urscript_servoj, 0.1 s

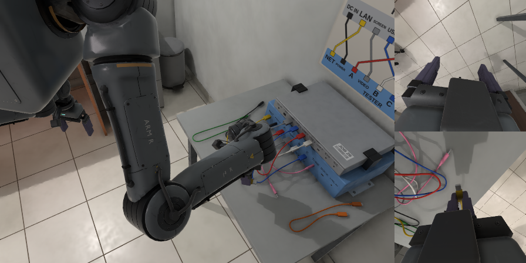R joints -40 12 43 108 -65 -63 131, 116 -519 850, -2 -18 -98, -99 13 0, 14. L joints -23 13 -37 110 37 -82 2, 220 120 821, 0 0 -100, 0 -100 0, 94. Torso joints 577. Base. Camera -342 -443 1604, 63 12 -77, 19 -98 1
servoj([-0.7054, 0.2150, 0.7526, 1.8887, -1.1292, -1.0993, 2.2874]) # right
rq_move(217) # right
servoj([-0.4081, 0.2186, -0.6520, 1.9127, 0.6428, -1.4320, 0.0402]) # left
rq_move(0) # left
set_torso([0.577])
set_base([0.000, 0.000, 0.0000])

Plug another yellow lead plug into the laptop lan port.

servoj([-0.7307, 0.2582, 0.7113, 1.9392, -1.1582, -1.0747, 2.2442]) # right
rq_move(255) # right
servoj([-0.4087, 0.2192, -0.6516, 1.9137, 0.6427, -1.4324, 0.0399]) # left
